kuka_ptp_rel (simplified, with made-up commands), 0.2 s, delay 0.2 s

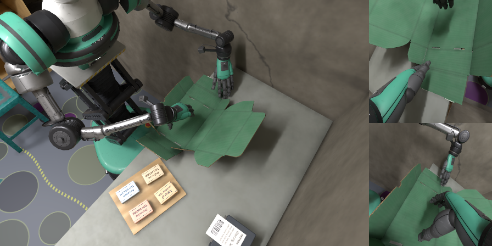R joints 40 19 -47 94 63 -75 -38, 439 36 873, 0 1 -100, 7 100 1, 84, tips 15 0 126, 21 97 126, 4 100 126, -12 98 122, -28 99 105. L joints 13 36 0 98 46 -91 -34, 433 354 832, -27 23 -94, -72 59 35, 28, tips 56 -104 74, 26 -141 100, 4 -153 102, -18 -145 97, -39 -120 89. Torso joints 298. Base. Camera 754 -345 1755, -28 38 -88, 80 61 1

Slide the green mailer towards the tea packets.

R: PTP_REL {A1 0.21, A2 -0.59, A3 -0.19, A4 -2.24, A5 0.35, A6 0.69, A7 -1.86}
R: GRIP(79.4)
R: SET_thumb({thumb_x 0.1, thumb_y 3.6, thumb_z 0.4})
R: SET_index({index_x 0.0, index_y -2.8, index_z 0.1})
R: SET_middle({middle_x 0.0, middle_y -2.1, middle_z 0.0})
R: SET_ring({ring_x 0.0, ring_y -2.0, ring_z 0.0})
R: SET_little({little_x -0.1, little_y -0.5, little_z -0.3})
L: PTP_REL {A1 0.17, A2 -0.85, A3 -1.21, A4 0.94, A5 -0.97, A6 -0.13, A7 1.47}
L: GRIP(27.9)
